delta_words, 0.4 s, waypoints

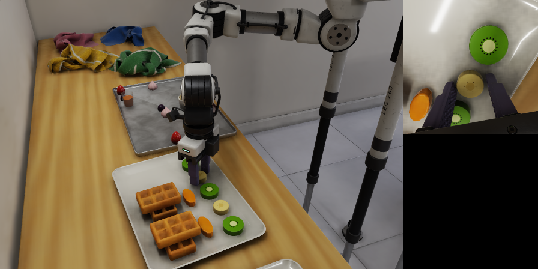R -14 562 681, 0 100 0, 50 0 87, 42. Base. Camera 583, -1 55 84, 100 2 0

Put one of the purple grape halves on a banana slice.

R left 11 up 47 away 28 tipaway 0 B500500500
